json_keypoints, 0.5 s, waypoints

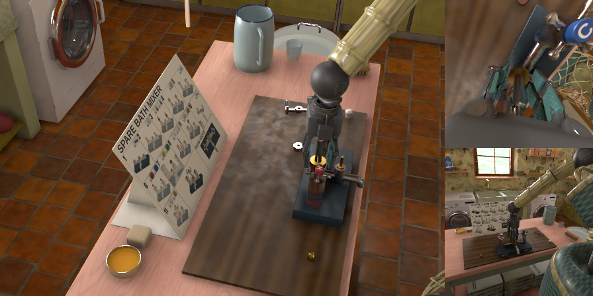R 634 -72 973, 0 0 -100, -100 -2 0, 47. Base. Camera 796 1008 1925, 6 -75 -65, -100 -7 0
{"arm": {"points": [633.8, -72.3, 1093.0, 667.1, -71.3, 973.1, 600.6, -72.7, 973.0]}, "base": [0.0, 0.0, 0.000]}

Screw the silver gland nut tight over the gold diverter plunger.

{"arm": {"points": [633.3, -72.2, 1156.1, 666.6, -68.3, 1036.2, 600.4, -75.2, 1036.0]}, "base": [-0.1, 0.0, 0.000]}
